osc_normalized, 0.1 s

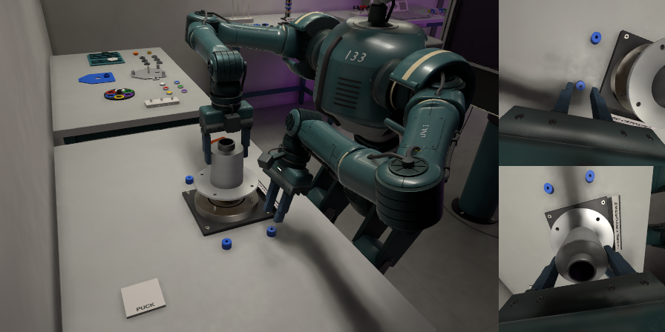R 393 -8 148, 0 0 -100, -100 -1 0, 80. L 335 130 64, 28 3 -96, 9 -100 0, 33. Base. Camera 676 739 593, -36 -78 -51, -91 40 2

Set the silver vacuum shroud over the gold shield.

[0.001, 0.000, -0.029, 0.000, 0.000, 0.000, -0.27, 0.000, 0.000, 0.000, 0.000, 0.000, 0.000, 0.40, 0.000, 0.000, 0.000]
